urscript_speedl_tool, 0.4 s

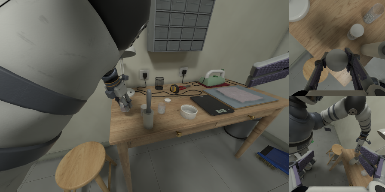R 172 75 92, -90 42 15, -1 -36 93, 120. L -104 292 423, 17 95 28, 86 0 -51, 44. Camera 1147, 0 49 87, 100 0 0

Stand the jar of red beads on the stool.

speedl(in_tool([0.000, 0.000, 0.000, 0.00, 0.00, 0.00]), a=5) # right
rq_move(0) # right
speedl(in_tool([0.009, -0.001, -0.021, 0.00, 0.00, 0.00]), a=5) # left
rq_move(169) # left
